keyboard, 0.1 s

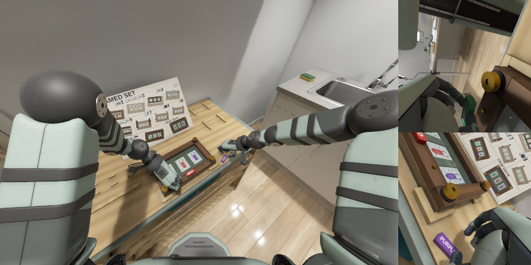R 130 558 362, 0 100 -1, -81 0 59, 16, tips 14 19 90, 14 60 91, 5 37 62, -8 34 56. L -94 529 223, 37 89 27, -58 0 81, 5, tips 15 -27 90, 15 -51 91, 5 -38 53, -8 -36 47. Base. Head 0 47. Camera 1450, 0 73 68, 100 0 0

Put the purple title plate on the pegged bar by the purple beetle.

R> a1 f11 L> d1 f3 w1 i1 e1 l2 x5
